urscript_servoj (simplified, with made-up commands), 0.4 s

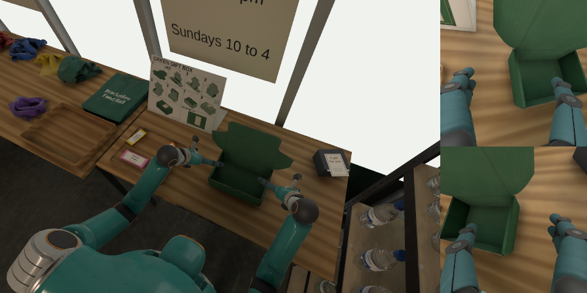R joints 35 2 12 113 20 -102 90, 536 -171 133, 57 34 -75, 23 -94 -25, 124, tips 0 -73 146, 12 68 148, -12 68 148. L joints 34 15 -7 117 23 -96 114, 524 132 133, 60 -28 -75, -16 -96 24, 126, tips 0 75 146, 12 -73 146, -12 -74 147. Torso joints 483. Base. Camera 128 -106 904, 51 23 -83, 44 -90 2
right: servoj([0.6182, 0.0377, 0.2087, 1.9702, 0.3437, -1.7804, 1.5734])
right: rq_move(4)
right: set_thumb([0.000, -0.073, 0.146])
right: set_index([0.012, 0.068, 0.148])
right: set_middle([-0.012, 0.068, 0.148])
left: servoj([0.5920, 0.2575, -0.1242, 2.0347, 0.4051, -1.6689, 1.9973])
left: rq_move(0)
left: set_thumb([0.000, 0.075, 0.146])
left: set_index([0.012, -0.073, 0.146])
left: set_middle([-0.012, -0.074, 0.147])
set_torso([0.483])
set_base([0.000, 0.000, 0.0000])

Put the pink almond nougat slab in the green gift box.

right: servoj([0.6096, 0.0652, 0.1703, 1.9852, 0.3335, -1.7684, 1.5221])
right: rq_move(25)
right: set_thumb([0.000, -0.065, 0.146])
right: set_index([0.012, 0.063, 0.147])
right: set_middle([-0.012, 0.063, 0.147])
left: servoj([0.5644, 0.3491, -0.0809, 2.0498, 0.5272, -1.6818, 1.8566])
left: rq_move(24)
left: set_thumb([0.000, 0.065, 0.146])
left: set_index([0.012, -0.063, 0.146])
left: set_middle([-0.012, -0.064, 0.147])
